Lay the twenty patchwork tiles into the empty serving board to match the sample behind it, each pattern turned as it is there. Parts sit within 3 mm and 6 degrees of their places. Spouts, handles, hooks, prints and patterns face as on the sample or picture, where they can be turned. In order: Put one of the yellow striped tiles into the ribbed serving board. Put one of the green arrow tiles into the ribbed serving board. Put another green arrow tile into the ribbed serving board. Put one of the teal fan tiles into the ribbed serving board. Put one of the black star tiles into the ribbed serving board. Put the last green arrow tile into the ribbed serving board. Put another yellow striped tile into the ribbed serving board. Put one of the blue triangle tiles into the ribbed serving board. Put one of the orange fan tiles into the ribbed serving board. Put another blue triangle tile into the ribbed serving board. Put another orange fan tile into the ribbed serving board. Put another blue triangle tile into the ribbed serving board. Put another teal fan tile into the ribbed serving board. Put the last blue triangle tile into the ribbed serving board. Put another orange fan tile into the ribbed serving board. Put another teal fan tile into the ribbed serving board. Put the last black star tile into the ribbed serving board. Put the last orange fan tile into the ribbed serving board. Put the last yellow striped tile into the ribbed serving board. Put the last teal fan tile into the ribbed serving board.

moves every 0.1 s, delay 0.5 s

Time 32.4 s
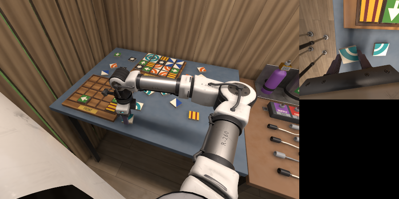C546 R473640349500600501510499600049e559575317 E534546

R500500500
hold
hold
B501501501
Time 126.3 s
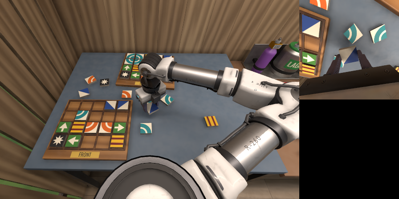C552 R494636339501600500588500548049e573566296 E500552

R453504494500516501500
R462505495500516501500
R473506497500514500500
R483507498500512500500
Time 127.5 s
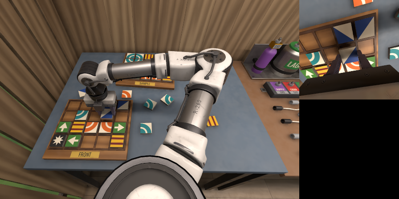C552 R452640334500600500600500499049e541568326 E500552

R501503500500501500500
R501507501
R500510501500501500500
R500509501
R500508500
R500507500
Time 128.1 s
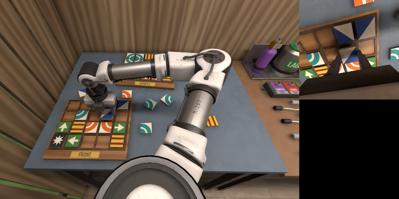C552 R452641334500600500600500499049e541569326 E500552

hold
hold
R500503500501500501515
hold
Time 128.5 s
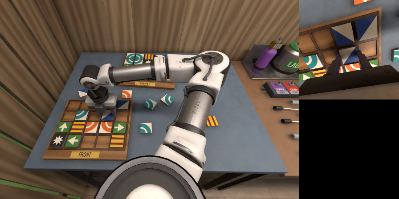C552 R452645334500600500600500498049e541570326 E500552

hold
hold
hold
hold
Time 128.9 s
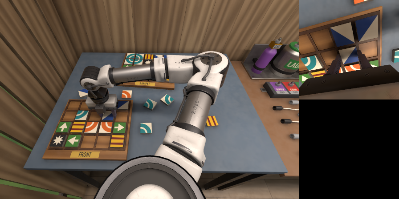C552 R452645334500600499600500498049e540571326 E500552

R500499500
R500494500
R501488500500501500500
R506484502500503500500
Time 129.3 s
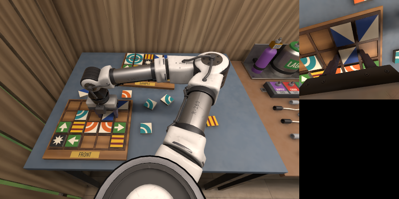C552 R452646334500600500600500498064e541571326 E500552

R513482505500505500500
R523484510500508500500
R532487513500510500500
R541491517500512500500
R547494519500512499500
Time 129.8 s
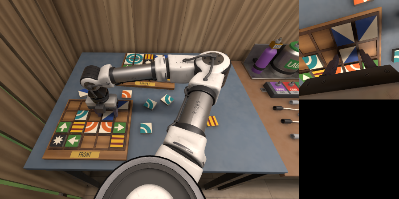C552 R452643334499600500600501497064e542569325 E500552

R550500520500512499500e535503472
R550505520500511500500e530506473
R549510519500511500500
R546513519500512500500
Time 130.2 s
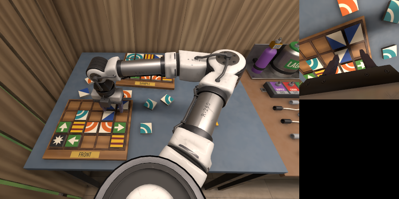C552 R462637338499600500599501486064e552565318 E500552

R540516516500512500500
R532518514500511500500
R522516509500509499500
R513512505500507499500
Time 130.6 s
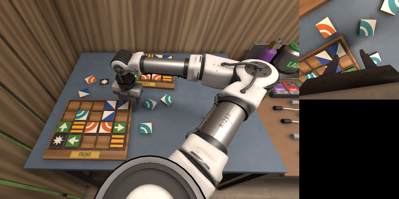C552 R479637345500600500596501472064e562567310 E500552

R506507502500504500500
R502503501500502500500
hold
hold
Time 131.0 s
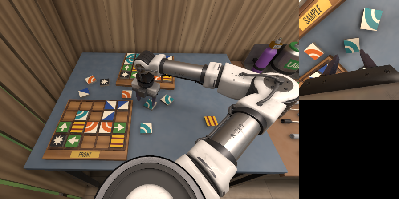C552 R497644352499600500589501455064e570570301 E500552

hold
R500504501
R500507501
R500509501
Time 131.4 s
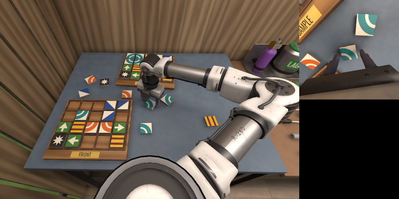C552 R499646353500600500587500450064e571571300 E500552

R500507500
R500504500
hold
hold
